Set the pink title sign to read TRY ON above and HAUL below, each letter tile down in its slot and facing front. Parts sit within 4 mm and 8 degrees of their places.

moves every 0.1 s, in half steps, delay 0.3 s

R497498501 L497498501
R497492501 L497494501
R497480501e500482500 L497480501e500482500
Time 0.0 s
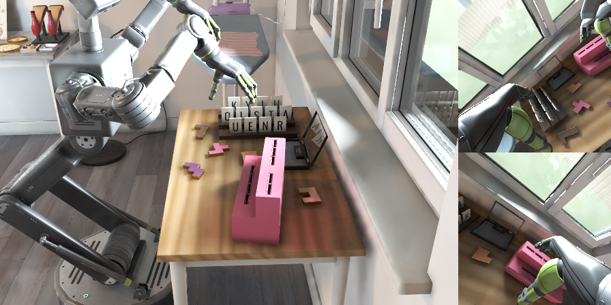C528 R500632579499600500599501490096t515488623i521606624m504606625r487607622l472604602e443611518 L474612652500600499401500511096t515512623i521394624m504394625r487393622l472396602e445582730

R499464502e500466500 L497464501e500464500
R499452502e500454500 L497452501e500454500
R497446501e501452503 L497446501e499454497
R497448501e499454502 L497448501e499456497
R497456501e500460500 L497456501e500460500
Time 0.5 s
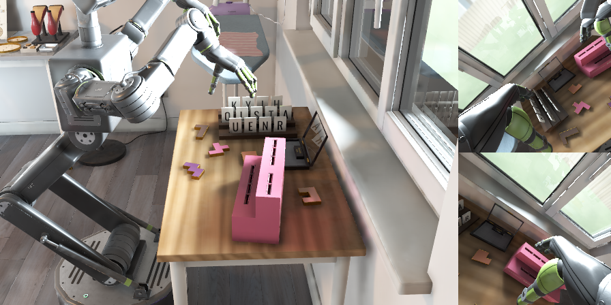C528 R500627579499600500599501489096t515488623i521606624m504606625r487607622l472604602e443607518 L473607652500600499401500511096t515512623i521394624m504394625r487393622l472396602e444578730

R497458501e500462500 L497458501e500460500
R498460499e500462500 L498460499e500460500
R498466499e499464497 L498468499e502462501
R497480501e499474497 L497482501e502472504
hold
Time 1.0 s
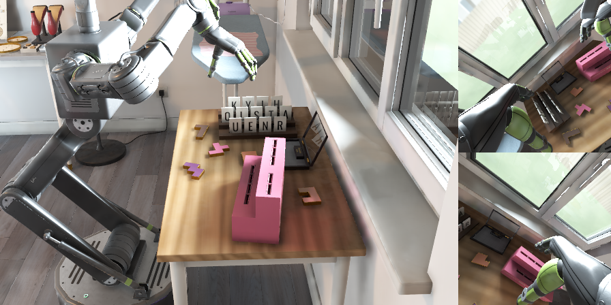C528 R500614579499600500599501490096t515488623i521606624m504606625r487607622l472604602e443595519 L473594652500600499401500511096t515512623i521394624m504394625r487393622l472396602e444567730

hold
hold
hold
L497496501
B500497500
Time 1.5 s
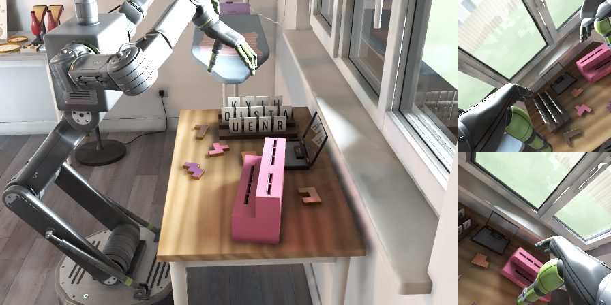C528 R500611579499600500599501489096t515488623i521606624m504606625r487607622l472604602e443590518 L474591652500600499401500511096t515512623i521394624m504394625r487393622l472396602e444561730

B501489500
B503478500
B505467500
B505458500
B506450500
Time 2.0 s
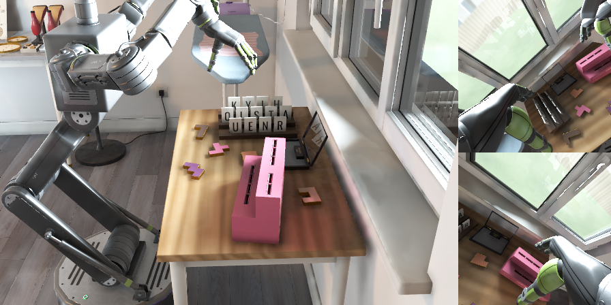C528 R500610578499600499599501490096t515488623i521606624m504606625r487607622l472604602e443590516 L473591651500600499401500511096t515512623i521394624m504394625r487393622l472396602e444561728

R497498498 B507445500
B508441500
B507440500
B507441500
B507444499
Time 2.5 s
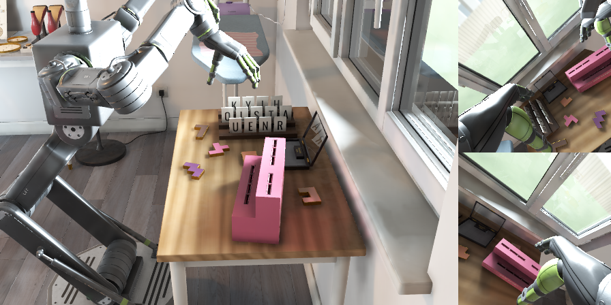C528 R501611550499600500599501489096t515488623i521606624m504606625r487607622l472604602e444590493 L474591623500600500401500511096t515512623i521394624m504394625r487393622l472396602e445561705

B507448499
B506454500
B504463500
B503473500
B502483500
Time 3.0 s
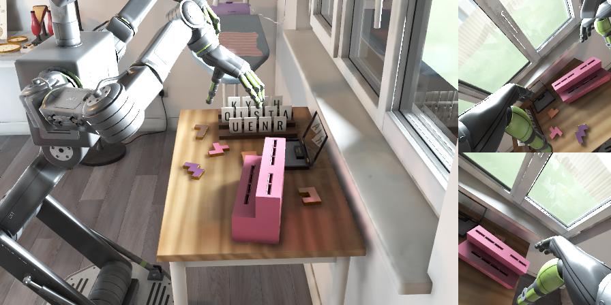C528 R501611519499600500599501489096t515488623i521606624m504606625r487607622l472604602e445590461 L475591592500600500401500511096t515512623i521394624m504394625r487393622l472396602e446561673

hold
hold
B500500500
Lm500502500
Li498500500m500519499r500511501l500502501
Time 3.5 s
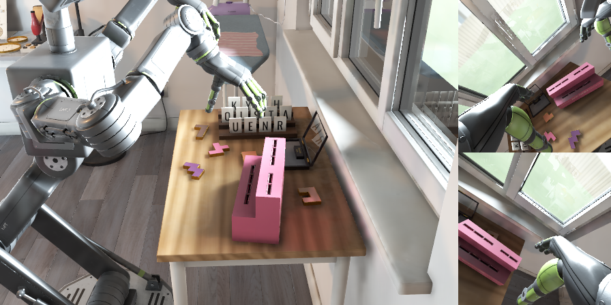C528 R501611509499600500599501489096t515488623i521606624m504606625r487607622l472604602e445590449 L475591582500600500401500511096t515512623i521394624m504394625r487393622l472396602e446561661

Li496500500m500544485r500542494l502524507
Li495500500m502554462r502563467l506554496
Lm502539457r503549448l507560468
Li498500500m502516470r502521458l505536455
Ll501510466
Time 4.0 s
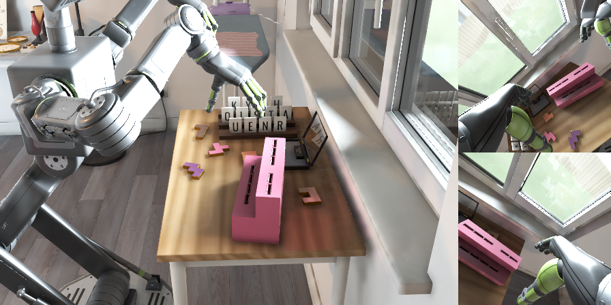C528 R501611508499600500599501489096t515488623i521606624m504606625r487607622l472604602e445590448 L475591582500600500401500511085t515512623i518395624m504430616r487425619l473413608e446561660

Lm500501494
Lt500499500i500501500m500500496r500499495l500499494
R491498492 L500506510t500488501i500511501
R480498479 L508520524t500485501i500513501
R464498461 L518538548t500486501i500515501
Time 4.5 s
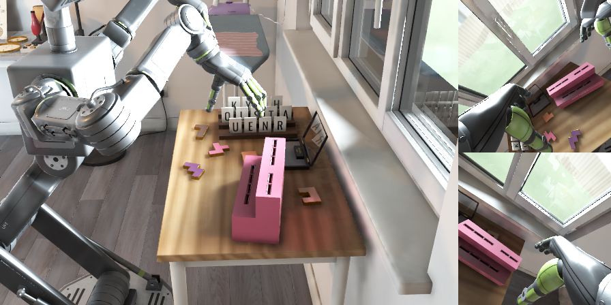C528 R501611509499600500599501489096t515488623i521606624m504606625r487607622l472604602e445590448 L475591582500600500401500511072t515512623i515395624m506457576r490460570l478462562e446561660

R447498442 L528556570500498500500t500487500i500514500
R439496429 L533568583500488500500t500487500i500513500
R435496424 L536572590500474500500t500487500i500512500
R435498422 L536576592500454500500t500489500i500512500e473552542
R435498422 L536576592501434498500t500491500i500512500
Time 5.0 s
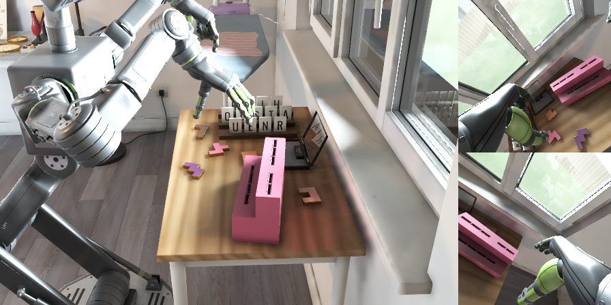C528 R493611499500600500599500489096t515488623i521606624m504606625r487607622l472604602e437592441 L480601594500600499400500509040t515492624i515417625m506456575r490460566l478461560e445570669

R435498422 L537574591501420498500t500491500i500505500
R435498422 L539574592501414498500t500492500i500505500
R435498422 L541574593501412498500t500498499i500505499
R434498423 L541576593503412499500t501489497i502516496m500500497r500500498l501500498e516522498
R436498427 L541576593502414501500t500496499i500504499m500500499r500500499l501500500e518520495
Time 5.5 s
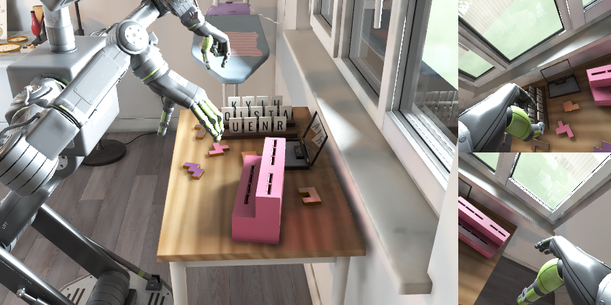C528 R476611477500600500599500490096t515488623i521606624m504606625r487607622l472604602e413598428 L490622619499600499410499456017t515476625i516432625m506456574r490460566l478461560e440584680

R441498431 L541574593501414498500t501489498i501507498m500500498r500500498l500500498e522522493
R453498444 L541576593501418498500t500502501i499496502m500500501r500500501l500500501e523524491
R467498460 L541578593503428499500t499505502i498493502m500500502e524526490
R481498478 L539578585502448501500m500500502e515524496
L536576575501468498500
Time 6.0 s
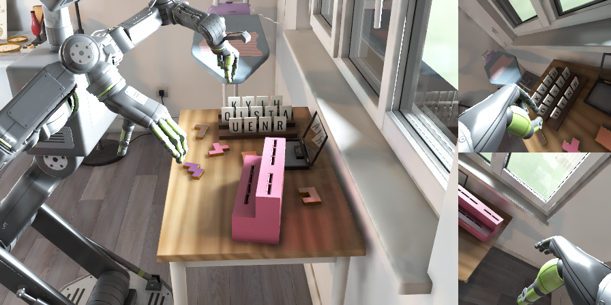C528 R459611457500600500599500489096t515488623i521606624m504606625r487607622l472604602e385605425 L501643645500600499469499405000t516465622i517443623m506456572r490460564l479461558e443591680

R498498499 L527564557501484498500t500501500i500499500
L515548535
L506528516
L501510506
L500500500
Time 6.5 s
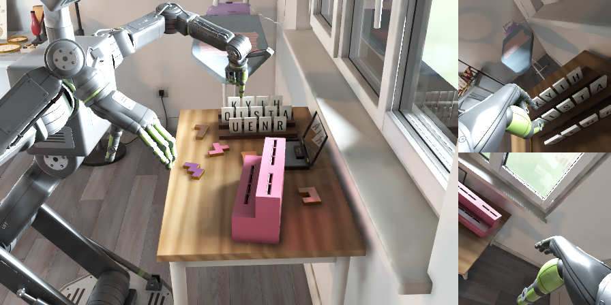C528 R456611453499600500599501490096t515488623i521606624m504606625r487607622l472604602e378607426 L509663665499600500504500400010t515471625i515436625m506456574r490460566l479461560e447598679

hold
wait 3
L498496499
hold
hold
hold
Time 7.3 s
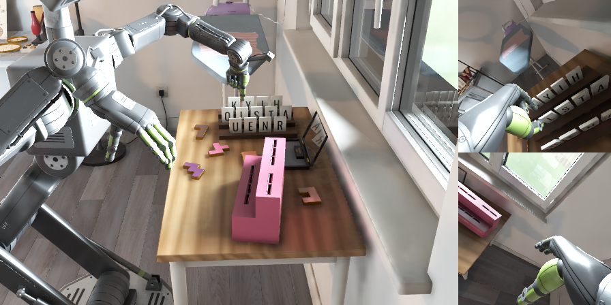C528 R456611453499600500599501490096t515488623i521606624m504606625r487607622l472604602e379607426 L510666666500600500503500400010t515471624i515436625m506456574r490460566l479461560e447600679

L499506504498498499500
L500514507
L499524509
L499530509
L500532507
L499530504
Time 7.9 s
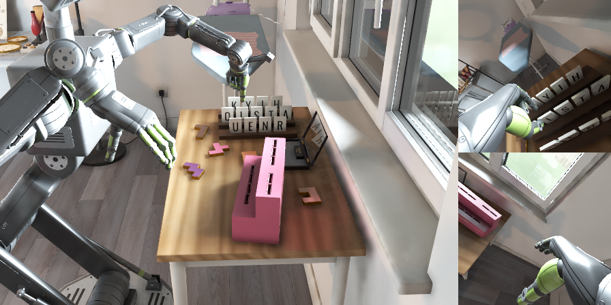C528 R456611453499600500599501490096t515488623i521606624m504606625r487607622l472604602e379607426 L510668666500600499504499400010t515471624i515436625m506456574r490460566l479461560e447600679

L499528502
L499524502
L499518502
L500510500
L498504499e505496496
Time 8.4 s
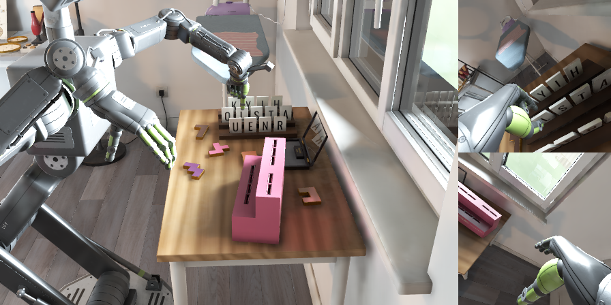C528 R456611453499600500599501490096t515488623i521606624m504606625r487607622l472604602e379607426 L510677668500600500504500400010t515471624i515436625m506456574r490460566l479461560e448603679

hold
R497498501
hold
Lt500495500i500504500
L500500500501500498500
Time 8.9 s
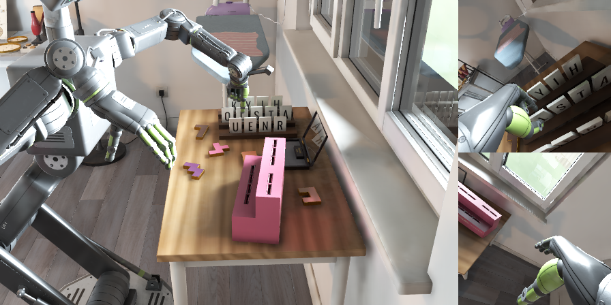C528 R455610453499600500599501490096t515488623i521606624m504606625r487607622l472604602e378607426 L510679668500600500504500400010t515471624i515436625m506456574r490460566l479461560e449603678

L500502500t500495500i500504500
L497502501t500495500i501504500
L497500501502500501500t500495500i501504500
Lt500495500i501504500
Lt500495500i500504500
Lt500498500i500502500
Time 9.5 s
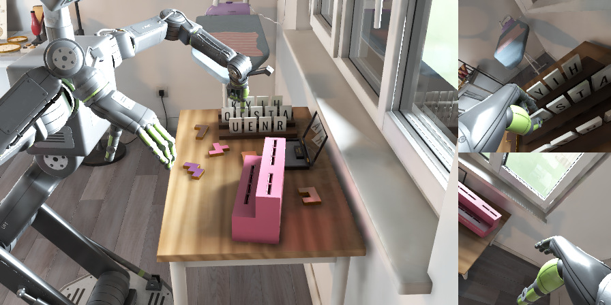C528 R455610453499600500599501490096t515488623i521606624m504606625r487607622l472604602e378607426 L510679668501600500504500400001t515464625i516441625m506456574r490460566l479461560e449604678

Lt500498499i500503499m500500499r500500499l500500499
Lm500500497r500500498l500500498
Lt500495499i500505499r500500497
Lm500500498l500499498
L499500502
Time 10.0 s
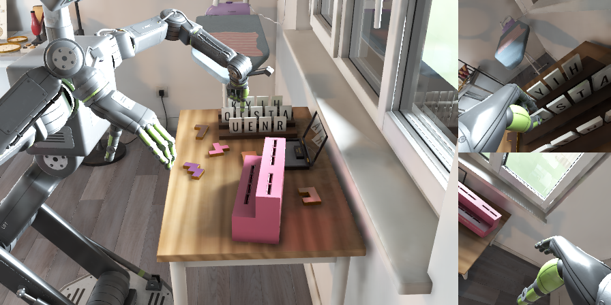C528 R455610453499600500599501490096t515488623i521606624m504606625r487607622l472604602e378607426 L510679668500600501504501400000t515462625i516444626m506456574r490460565l479461559e449604678

hold
hold
hold
L499482502
L498460499
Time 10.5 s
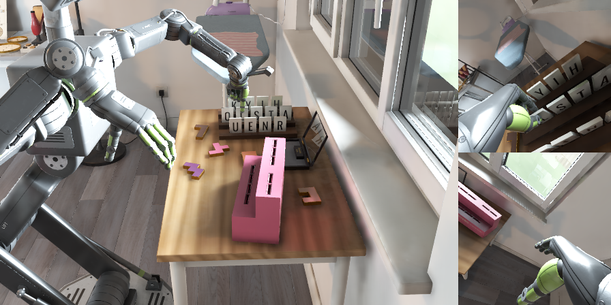C528 R455610453499600500599501490096t515488623i521606624m504606625r487607622l472604602e378607426 L510679668500600501504501400000t515461625i516444626m506456571r490460563l478460557e449604678

L499430487
L498414472
L498424438500502500500e516468484
L497448406500506500500e537470467
L498470385500514500500e544476460
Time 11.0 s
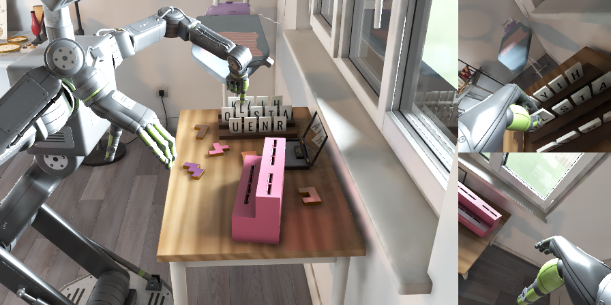C528 R455610453499600500599501490096t515488623i521606624m504606625r487607622l472604602e378607426 L510669666500600501504501400000t515461625i516444626m506456571r490460563l478460557e448601679

L499484381500526500500e549484453
L496490381500538500500e544484453
L496490381500548500500
L496490381501554498500
L496490381501560498500
